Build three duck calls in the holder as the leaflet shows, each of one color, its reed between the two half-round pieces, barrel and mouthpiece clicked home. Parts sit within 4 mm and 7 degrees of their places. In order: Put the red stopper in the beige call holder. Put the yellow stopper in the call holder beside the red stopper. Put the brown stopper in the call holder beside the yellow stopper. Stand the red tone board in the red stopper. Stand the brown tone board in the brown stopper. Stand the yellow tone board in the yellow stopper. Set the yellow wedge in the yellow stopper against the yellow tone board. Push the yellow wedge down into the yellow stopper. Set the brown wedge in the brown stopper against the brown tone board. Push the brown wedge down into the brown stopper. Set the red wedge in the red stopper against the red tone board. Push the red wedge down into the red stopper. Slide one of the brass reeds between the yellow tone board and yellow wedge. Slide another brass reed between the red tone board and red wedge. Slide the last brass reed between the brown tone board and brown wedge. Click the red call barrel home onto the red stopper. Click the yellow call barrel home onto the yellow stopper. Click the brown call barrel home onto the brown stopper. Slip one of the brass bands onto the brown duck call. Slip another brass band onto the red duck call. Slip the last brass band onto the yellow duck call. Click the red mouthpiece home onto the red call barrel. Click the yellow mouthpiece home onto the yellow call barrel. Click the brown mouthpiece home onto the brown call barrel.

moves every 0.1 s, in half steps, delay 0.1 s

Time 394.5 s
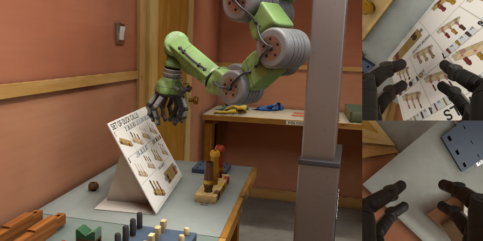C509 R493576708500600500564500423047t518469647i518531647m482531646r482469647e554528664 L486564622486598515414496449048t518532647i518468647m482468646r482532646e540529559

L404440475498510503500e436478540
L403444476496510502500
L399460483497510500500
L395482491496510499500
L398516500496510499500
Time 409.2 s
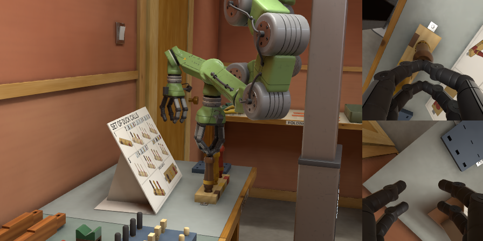C509 R493576708500600500564500423047t518469647i518531647m482531646r482469647e554527664 L523585605497600505403499475000t518504644i518496646m482496646r482505646e554536532

L501498498
hold
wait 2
Lt500475483i500539469m500539468r500461469
Lt500494494i500516488m500516487r500484487
Lt500517501i500486500m500486499r500514499
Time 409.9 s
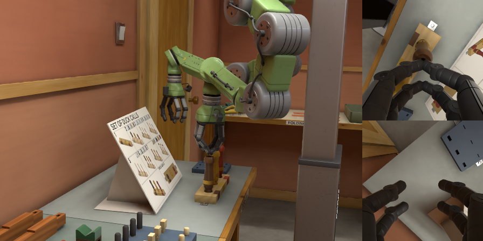C509 R493576708500600500564500423047t518469647i518531647m482531646r482469647e554527664 L523585605497600506403499475000t518505644i518496646m482496646r482505646e554536532

Lt500526502i500473502m500473501r500526501
Li500473503
Lt500513501i500482502m500483502
Lt500503500i500494500m500494500
Lr500502500
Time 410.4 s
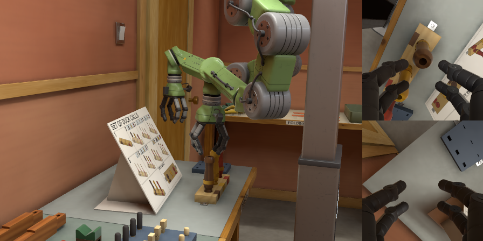C509 R493576708500600500564500423047t518469647i518531647m482531646r482469647e554527664 L523585605497600506403499475044t519531646i518470647m482471647r482529647e554536532

L501508498t500499500
Re500498500 L501522498m500501500r500499500e501518498
L503528500t500499500i500501500
L503526500
L501516498
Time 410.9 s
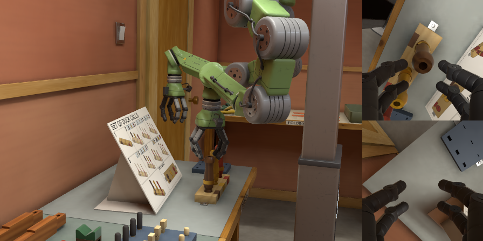C509 R493576708500600500564500423047t518469647i518531647m482531646r482469647e554527664 L523589605497600506403499475043t519530646i518470647m482471647r482530647e554538531

L501508498t500499500m500501500r500499500
hold
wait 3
Lt500498500i500503500m500503500r500497500
Lt500492500i500509500m500508500r500491500
Lt500489500i500513500m500512500r500488500
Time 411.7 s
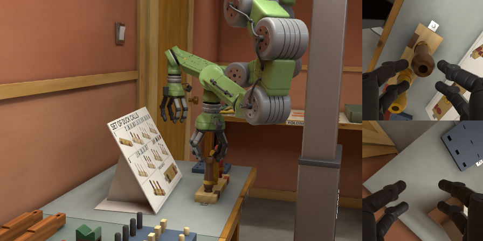C509 R493576708500600500564500423047t518469647i518531647m482531646r482469647e554527664 L523591605497600506403499475039t519528646i518472647m482473647r482528647e554539531

Lt500489500i500511500m500511500r500489500
Lt500498499i500506497m500504498r500496498
Lt500492496i500516493m500510495r500490495
Lt500486494i500524489m500516492r500484492
Lt500484494i500522491r500485493
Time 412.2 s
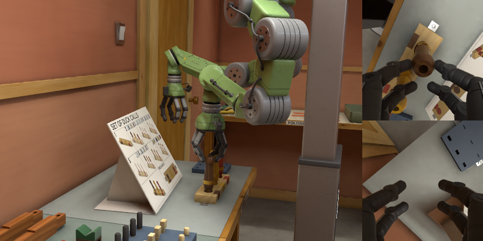C509 R493576708500600500564500423047t518469647i518531647m482531646r482469647e554527664 L523591605497600506403499475029t519523646i518479646m482487644r482513644e554539531

Lt500482493i500524491m500512495r500488495
L503494500m500507497r500492497
L503488500t500482494
hold
hold
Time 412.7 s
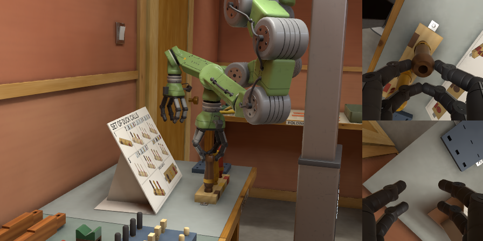C509 R493576708500600500564500423047t518469647i518531647m482531646r482469647e554527664 L523589605497600506403499475028t519522646i518478646m482494641r482506641e554539531

hold
L501490498
L502484497
L502488497
hold
hold
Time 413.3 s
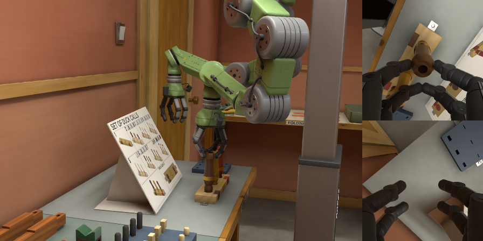C509 R493576708500600500564500423047t518469647i518531647m482531646r482469647e554527664 L523587605497600506403499475028t519522646i518478647m482494641r482506641e554538531

L501506498
L501514498
Re500498500 L501518498499500502500e497516500
L503514500
L503508500
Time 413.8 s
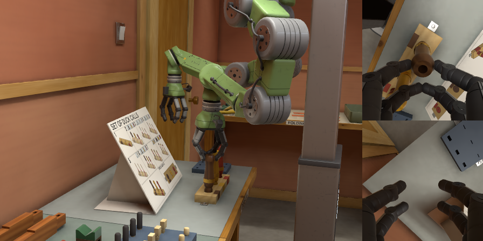C509 R493576708500600500564500423047t518469647i518531647m482531646r482469647e554527664 L523590605497600505403498475028t519522646i518478647m482494641r482506641e554539531

hold
hold
L501498498
L501496498500496500500
L501496498500492500500
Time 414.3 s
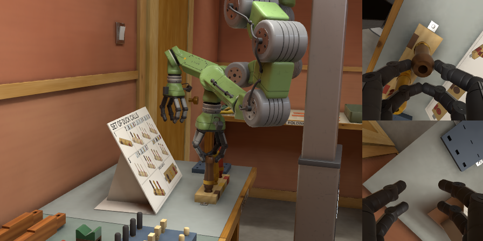C509 R493576708500600500564500423047t518469647i518531647m482531646r482469647e554527664 L523591605497600505403498475028t519522646i518478647m482494641r482506641e554540531

L501498498500492500500
L501502498
hold
L501502498
hold
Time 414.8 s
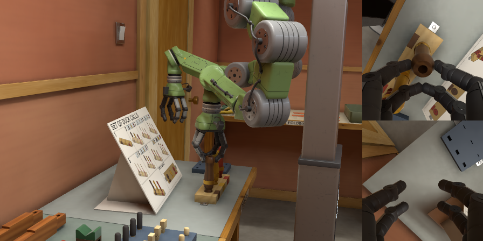C509 R493576708500600500564500423047t518469647i518531647m482531646r482469647e554527664 L523591605497600505404498471028t519522646i518478647m482494641r482506641e554541531

hold
Lt500487496i500519494m500506498r500495498
Lt500496498i500507498m500502499r500498499
Lt500501500i500499500m500499500r500501500
Lt500501500i500499500m500499500r500501500
Lt500501500i500498500m500498500r500502500
Lt500502500i500498500m500498500r500502500
Lt500506500i500495500m500491501r500508501
Lt500509500i500492500m500483504r500518504
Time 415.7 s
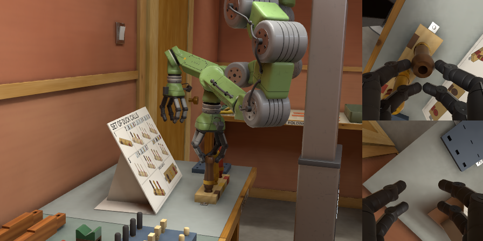C509 R493576708500600500564500423047t518469647i518531647m482531646r482469647e554527664 L523591605497600505404498471034t519525646i518475647m482491642r482509642e554541531

Lt500506500i500495500m500482504r500519504
Lt500502500m500486503r500515503
Lm500492502
Lm500495501r500504501
hold
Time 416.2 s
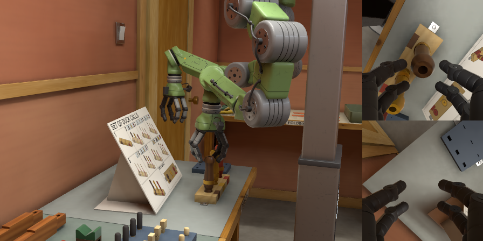C509 R493576708500600500564500423047t518469647i518531647m482531646r482469647e554527664 L523591605497600505404498471046t519531647i518469647m482471646r482529646e554541531

Lr500502501
Lr500501500
L503494500
L503488500500498500500
L501468498498496499500
Re500498500 L499448502495492496500e491498526
L485438517486474492500
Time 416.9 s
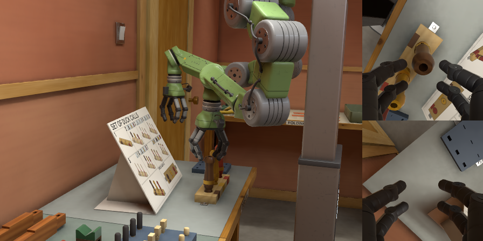C509 R493576708500600500564500423047t518469647i518531647m482531646r482469647e554527664 L523588605497600505405498469046t519531647i518469647m482469646r482531646e554540532

L472436532479458487500
L467446535479460487500
L471462526486472492500
L485480511492488497500
L496492499498496499500
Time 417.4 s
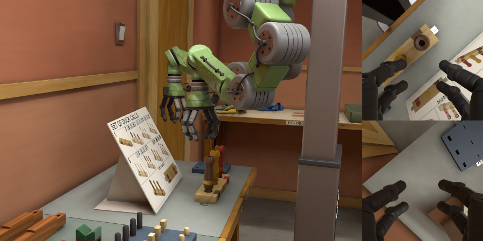C509 R493576708500600500564500423047t518469647i518531647m482531646r482469647e555526664 L516574611506599491417500445046t519531647i518469647m482469646r482531646e547531550

hold
hold
hold
hold
hold
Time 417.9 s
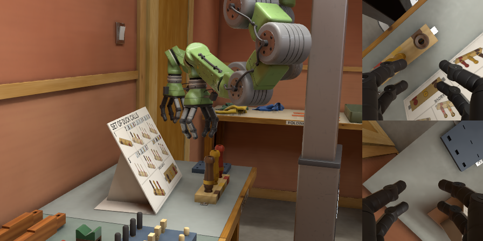C509 R493576708500600500564500423047t518469647i518531647m482531646r482469647e555526664 L516573611507599490418500443046t519531647i518469647m482469646r482531646e546530551

L500498500
hold
hold
hold
L503496522499498502500
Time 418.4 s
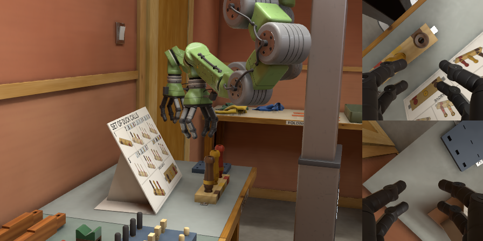C509 R493576708500600500564500423047t518469647i518531647m482531646r482469647e555526664 L515573611507599490418500443046t519531647i518469647m482469646r482531646e546530551

L506492549499496502500
L515492575500490500500
L526494586500486500500
L526500576502490501500
L520506554503494500500
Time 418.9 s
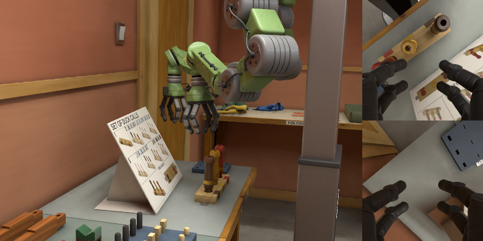C509 R492576708500600500564500423047t518469647i518531647m482531646r482469647e555526664 L519572627507599489422499438046t519531647i518469647m482469646r482531646e541529562

L513506527
hold
hold
hold
L500500497
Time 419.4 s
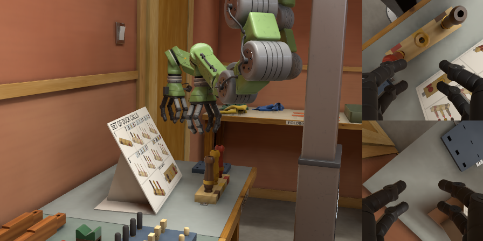C509 R493576708500600500564500423047t518469647i518531647m482531646r482469647e555526664 L521573633508599490423500436046t519531647i518469647m482469646r482531646e540530568

hold
L500490503502492501500
L500476507502480504500
L499474519501464506500
L498486533501450506500
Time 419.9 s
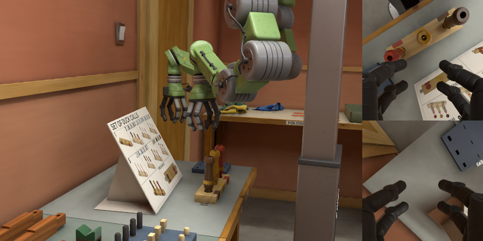C509 R493576708500600500564500423047t518469647i518531647m482531646r482469647e555526664 L520570634507599492430499429046t519531647i518469647m482469646r482531646e540529568

L501502543502440507500
L506516546505436504500e496514526
L506526539506444502500
L504530525504456501500e500518507
L503524510503472500500
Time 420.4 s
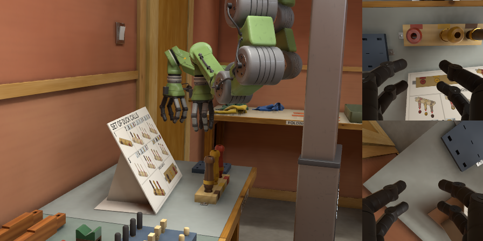C509 R493576708500600500564500423047t518469647i518531647m482531646r482469647e555526664 L521573645506600497473499404046t519531647i518469647m482469646r482531646e538531576

hold
L502502497503498500500
hold
hold
hold
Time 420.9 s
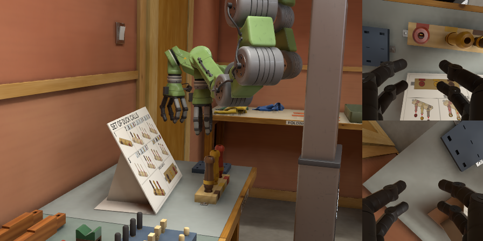C509 R493576708500600500564500423047t518469647i518531647m482531646r482469647e555526664 L521576646507600499482500402046t519531647i518469647m482469646r482531646e538533576

hold
hold
hold
hold
hold
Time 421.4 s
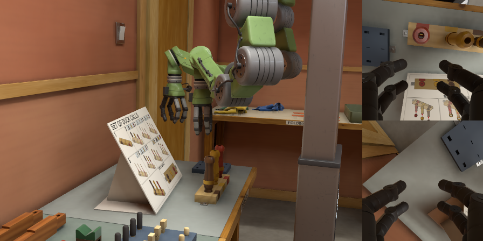C509 R493576708500600500564500423047t518469647i518531647m482531646r482469647e555526664 L521576646507600499482500402046t519531647i518469647m482469646r482531646e538534576

hold
hold
hold
hold
hold
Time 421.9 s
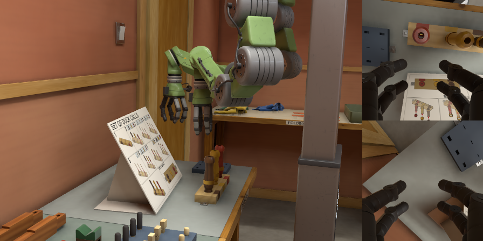C509 R493576708500600500564500423047t518469647i518531647m482531646r482469647e555526664 L521576646507600499482500402046t519531647i518469647m482469646r482531646e538534576

done
